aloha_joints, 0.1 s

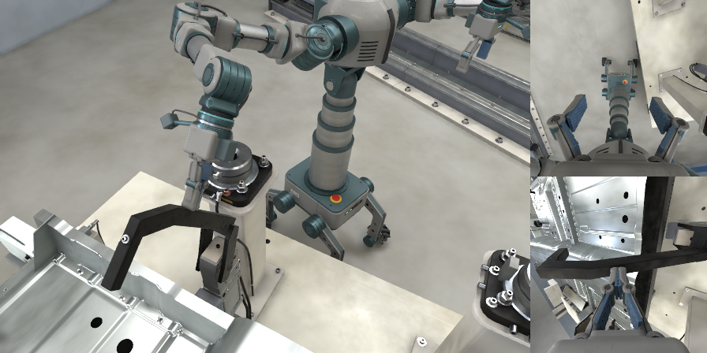R joints 51 119 -43 91 -101 73 -34, 279 -785 1106, 19 -59 -78, -25 74 -62, 0. L joints 106 16 -64 103 -72 115 -86, 380 26 1106, 0 -1 -100, 0 -100 1, 96. Torso joints 283. Base. Camera 702 -991 1628, -52 47 -71, 67 74 0
[1.846, 0.277, -1.117, 1.802, -1.261, 2.011, -1.507, 1.00, 0.897, 2.082, -0.752, 1.596, -1.760, 1.282, -0.588, 0.00, 0.283, 0.000, 0.000, 0.000]

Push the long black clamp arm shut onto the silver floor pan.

[1.847, 0.274, -1.118, 1.799, -1.261, 2.011, -1.507, 1.00, 0.869, 2.023, -0.756, 1.498, -1.797, 1.232, -0.626, 0.00, 0.282, 0.000, 0.000, 0.000]
